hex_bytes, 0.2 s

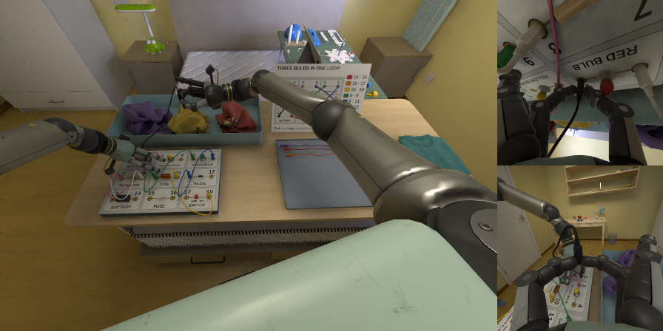R -230 398 559, -97 0 -25, -25 1 97, 5, tips 0 -13 129, 23 91 139, 0 9 130, -23 91 138. L -423 624 490, 31 87 39, -86 8 51, 8, tips 0 14 144, 23 -90 138, 0 -12 145, -23 -93 137. Base. Head -19 54. Camera 685, 0 81 58, 100 0 0

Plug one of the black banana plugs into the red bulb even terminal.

8017FD805800800800FFF8008008008008008008008008008008008007C67EE731800800800CA380082F8028007D77DA8007C88058007F27F6800800800800800
